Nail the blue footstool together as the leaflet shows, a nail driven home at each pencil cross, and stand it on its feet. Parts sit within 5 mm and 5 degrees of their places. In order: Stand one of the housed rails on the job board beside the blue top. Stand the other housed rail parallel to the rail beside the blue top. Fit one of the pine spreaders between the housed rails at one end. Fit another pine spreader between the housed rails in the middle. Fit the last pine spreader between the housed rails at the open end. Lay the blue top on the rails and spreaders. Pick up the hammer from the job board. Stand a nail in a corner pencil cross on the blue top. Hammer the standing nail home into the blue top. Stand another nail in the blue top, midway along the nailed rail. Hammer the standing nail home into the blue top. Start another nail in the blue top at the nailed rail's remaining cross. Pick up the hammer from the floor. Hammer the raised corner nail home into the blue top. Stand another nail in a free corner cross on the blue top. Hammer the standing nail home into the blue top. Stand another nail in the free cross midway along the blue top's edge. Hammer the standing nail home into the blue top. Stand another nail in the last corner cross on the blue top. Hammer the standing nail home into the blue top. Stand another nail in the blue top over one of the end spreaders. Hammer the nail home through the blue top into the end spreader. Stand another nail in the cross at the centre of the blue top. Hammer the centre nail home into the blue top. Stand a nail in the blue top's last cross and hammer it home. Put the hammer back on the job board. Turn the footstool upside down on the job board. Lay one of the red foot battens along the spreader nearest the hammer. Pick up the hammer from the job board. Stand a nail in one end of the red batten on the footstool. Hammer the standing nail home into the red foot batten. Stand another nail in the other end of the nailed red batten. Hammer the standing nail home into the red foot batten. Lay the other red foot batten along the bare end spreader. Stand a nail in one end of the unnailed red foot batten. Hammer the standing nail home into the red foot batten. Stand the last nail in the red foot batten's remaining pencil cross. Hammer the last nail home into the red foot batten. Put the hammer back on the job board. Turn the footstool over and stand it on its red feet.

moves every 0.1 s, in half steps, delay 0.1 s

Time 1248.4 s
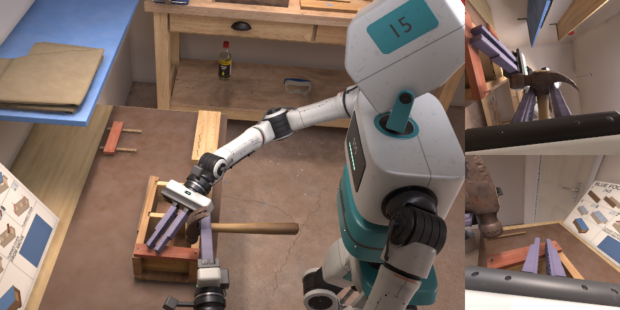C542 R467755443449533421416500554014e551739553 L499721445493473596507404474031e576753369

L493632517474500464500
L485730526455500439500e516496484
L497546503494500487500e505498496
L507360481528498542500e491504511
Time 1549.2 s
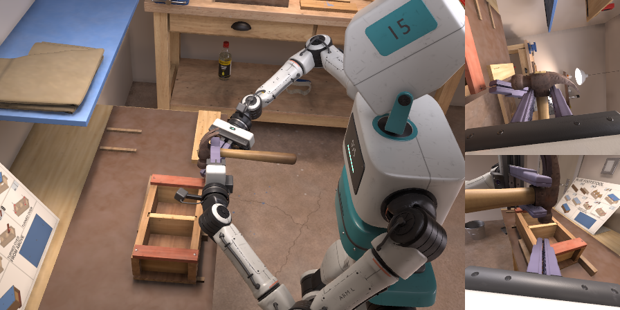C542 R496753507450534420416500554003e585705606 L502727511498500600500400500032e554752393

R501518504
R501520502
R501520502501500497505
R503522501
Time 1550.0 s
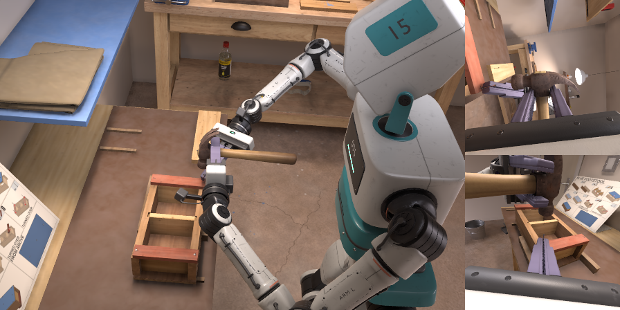C542 R496757507450534420415500553002e585708606 L503727511498500600500400500032e554752393

R501514502
hold
hold
hold
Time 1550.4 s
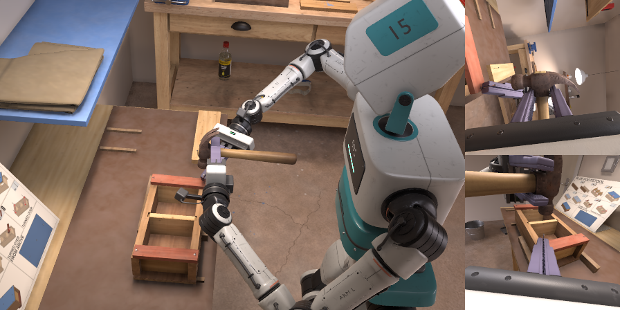C542 R496757507449533420416500554002e585709606 L503727511498500600500400500032e554752393

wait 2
R501514502495500504500
R503514501488500508500
R503514501486500509500
R501514502487500506500
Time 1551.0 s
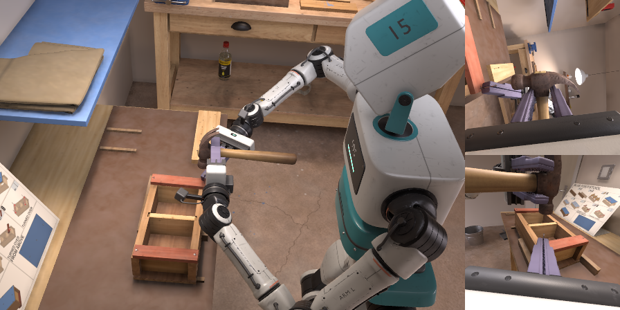C542 R496757508448523418416500554002e589717605 L503727511498500600500400500032e554752393

R501514502493500504500
R501514502
hold
hold
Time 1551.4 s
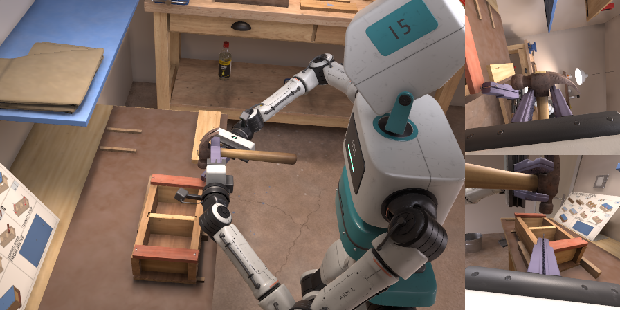C542 R496757508447517417415499553002e590721605 L503727511498500600500400500032e554752393

L502440499526502515500
L506392498546502525500
L506420498535502518500
L499494503508500499500
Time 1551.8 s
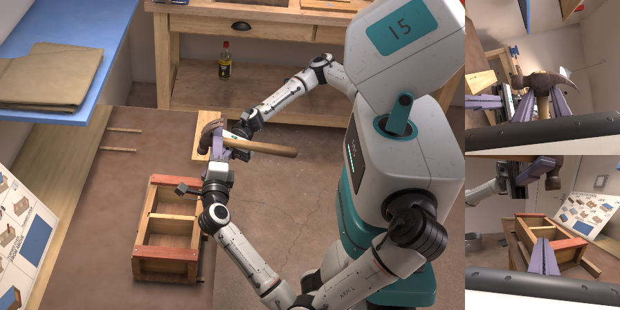C542 R496757508447517417415499553002e590721605 L504712511500478598512403478032e557756401

L485642517470500464500e502498474
L479732528448500443500e499492469
L492552502490500488500e501500491
L514326479537500543500e495500516
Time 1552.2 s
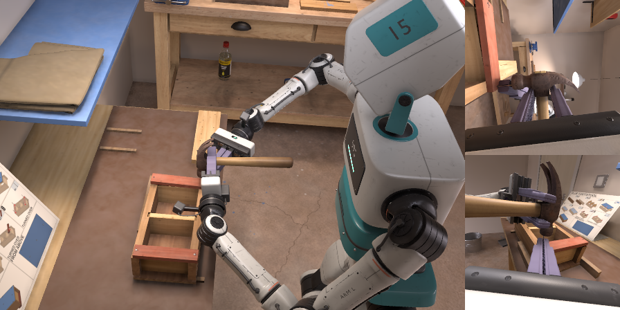C542 R496757508447517417416500553002e590721605 L501736514498495600493400495032e557756398

L514316479539498542500
L506450494510500512500
L485640517471500467500
L477732528450500442500
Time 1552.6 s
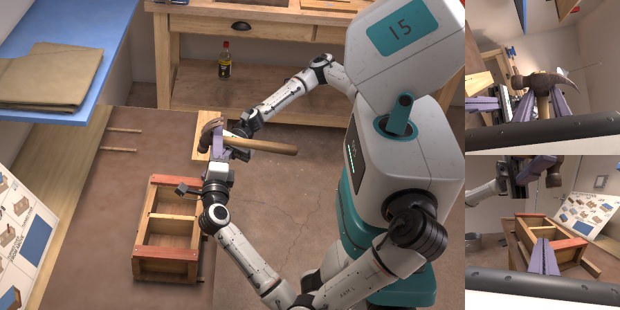C542 R496757508447517417415499553002e590721605 L502725513499488599501401488032e557756398

L495550504492500488500e504500492
L514336479532500542500
L509376481514500531500
R501514502503502497500 L500532494473498496500
